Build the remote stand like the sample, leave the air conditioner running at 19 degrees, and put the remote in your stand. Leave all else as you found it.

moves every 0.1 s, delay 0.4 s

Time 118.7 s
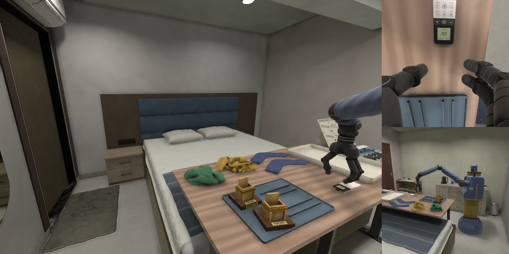C513 R689606430499600499531499405062t500457676i515542678m485542678e643490328 E468513

R522504508
R511507503501499499500
R503507500
R500505499
R499503499
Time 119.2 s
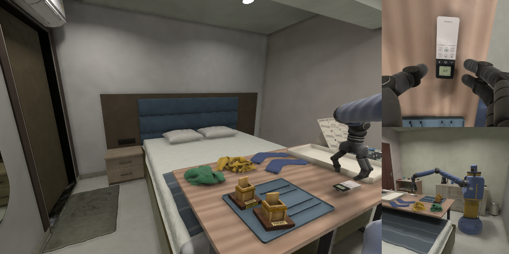C513 R708608438499600498533499406062t500457676i515542678m485542678e640505345 E468513

hold
hold
hold
hold
hold
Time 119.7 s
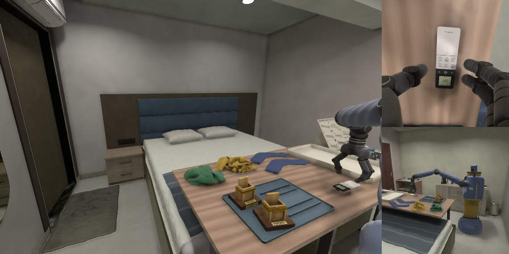C513 R713612440500600499534499406062t500457676i515542678m485542678e641509347 E468513

hold
R499498497
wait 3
R498504497
R497508496
R497511496499501500500
